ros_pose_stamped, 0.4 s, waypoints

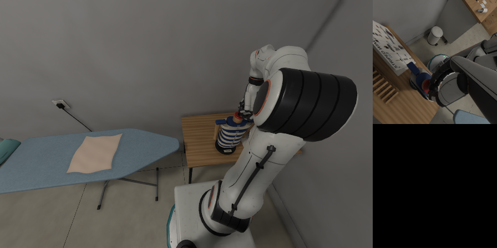R 505 -252 413, 43 12 -89, -87 -20 -45, 23, tips 22 43 176, 33 86 177, 9 90 178, -15 61 79, -31 59 72. Base. Camera 18 145 921, 64 -8 -76, -13 -99 0
pose: {position: {x: 0.5048, y: -0.2518, z: 0.4130}, orientation: {x: -0.762, y: 0.605, z: -0.137, w: 0.185}}
gripper: {position: 0.0234}
thumb: {thumb_x: 0.0219, thumb_y: 0.0433, thumb_z: 0.1763}
index: {index_x: 0.0333, index_y: 0.0862, index_z: 0.1773}
middle: {middle_x: 0.0091, middle_y: 0.0898, middle_z: 0.1780}
ring: {ring_x: -0.0146, ring_y: 0.0608, ring_z: 0.0792}
little: {little_x: -0.0312, little_y: 0.0594, little_z: 0.0719}
base: {forward: 0.0000, left: 0.0000, turn_left: 0.000}

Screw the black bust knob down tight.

pose: {position: {x: 0.5031, y: -0.2480, z: 0.4122}, orientation: {x: -0.458, y: 0.859, z: -0.191, w: 0.123}}
gripper: {position: 0.0086}
thumb: {thumb_x: 0.0210, thumb_y: 0.0514, thumb_z: 0.1743}
index: {index_x: 0.0328, index_y: 0.0837, index_z: 0.1769}
middle: {middle_x: 0.0089, middle_y: 0.0845, middle_z: 0.1759}
ring: {ring_x: -0.0146, ring_y: 0.0605, ring_z: 0.0793}
little: {little_x: -0.0303, little_y: 0.0590, little_z: 0.0724}
base: {forward: 0.0001, left: 0.0001, turn_left: 0.000}
